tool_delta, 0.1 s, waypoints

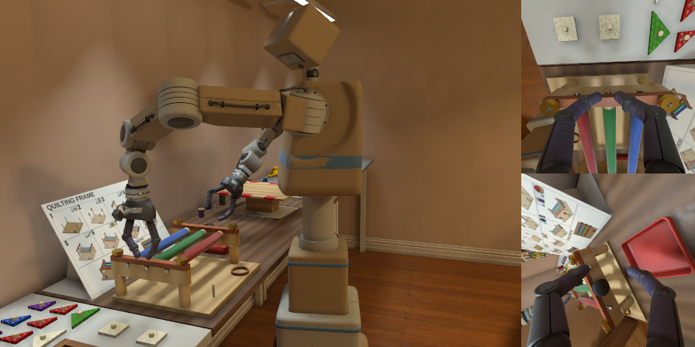R -180 407 1487, -58 68 -46, 63 73 28, 56, tips 0 -36 146, 0 36 147. L -316 393 1045, 0 100 1, -93 0 38, 17, tips 0 17 146, 0 -17 147. Base. Camera 548, -1 18 98, 100 3 0

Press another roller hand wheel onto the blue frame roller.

R589563505450528460499i500500500 L500500500501500501501t500500500i500500499 B500500500
